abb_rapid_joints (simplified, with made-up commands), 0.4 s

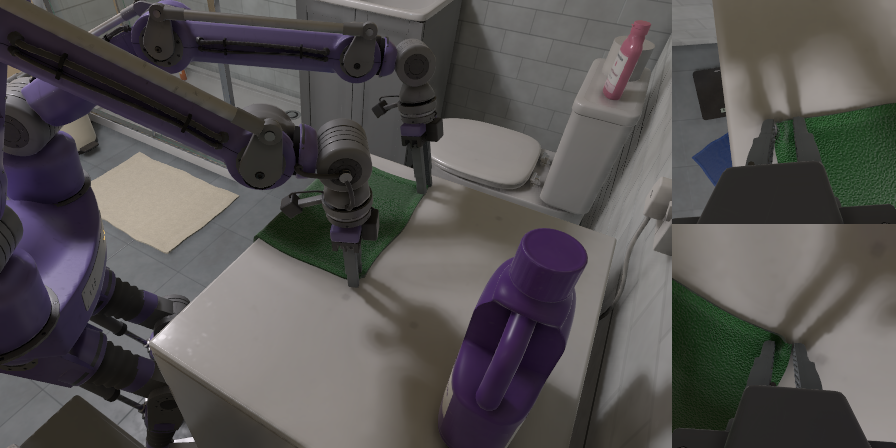R joints 9 18 114 4 76 15, 479 -247 867, 11 3 -99, -41 -91 -7, 19. L joints -15 55 86 9 71 -32, 675 -54 868, 14 -23 -96, -70 -71 7, 19. Torso joints 271. Camera 329 -720 1433, 18 71 -68, 97 -23 1
T_ROB_R: MoveAbsJ [9.0,17.8,114.4,3.9,75.5,14.9], v10, fine, tool0;
T_ROB_R: g_MoveTo 18.8;
T_ROB_L: MoveAbsJ [-14.5,55.5,85.7,9.5,70.9,-32.3], v10, fine, tool0;
T_ROB_L: g_MoveTo 18.6;
Set_torso [270.5];

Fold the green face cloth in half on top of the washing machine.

T_ROB_R: MoveAbsJ [8.4,18.4,114.5,3.6,75.6,15.5], v20, fine, tool0;
T_ROB_R: g_MoveTo 9.9;
T_ROB_L: MoveAbsJ [-14.8,55.1,86.5,9.5,70.8,-32.1], v20, fine, tool0;
T_ROB_L: g_MoveTo 9.7;
